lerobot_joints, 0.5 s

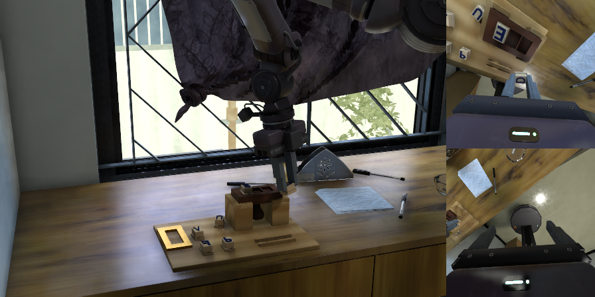R joints 131 2 -103 84 -84 42 169, 441 53 388, 0 0 -100, 0 -100 0, 110. L joints -13 109 -18 108 -52 17 -15, 358 451 117, 0 -16 -99, 81 -57 10, 23. Torso joints 811. Base. Camera -669 329 491, 93 23 -28, 24 -97 -1
{"right_j1.pos": 130.7, "right_j2.pos": 1.6, "right_j3.pos": -103.1, "right_j4.pos": 83.5, "right_j5.pos": -83.8, "right_j6.pos": 41.6, "right_j7.pos": 169.3, "right_grip.pos": 100, "left_j1.pos": -12.5, "left_j2.pos": 108.6, "left_j3.pos": -17.5, "left_j4.pos": 107.9, "left_j5.pos": -52.0, "left_j6.pos": 17.1, "left_j7.pos": -15.1, "left_grip.pos": 21, "t1.pos": 810.8, "forward.pos": 0.0, "left.pos": 0.0, "turn_left.pos": 0.0}

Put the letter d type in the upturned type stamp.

{"right_j1.pos": 130.8, "right_j2.pos": 1.5, "right_j3.pos": -103.1, "right_j4.pos": 83.4, "right_j5.pos": -83.8, "right_j6.pos": 41.7, "right_j7.pos": 169.2, "right_grip.pos": 100, "left_j1.pos": 6.5, "left_j2.pos": 107.8, "left_j3.pos": -34.0, "left_j4.pos": 107.3, "left_j5.pos": -47.0, "left_j6.pos": 13.4, "left_j7.pos": 33.2, "left_grip.pos": 0, "t1.pos": 810.3, "forward.pos": -0.2, "left.pos": 0.0, "turn_left.pos": 0.0}
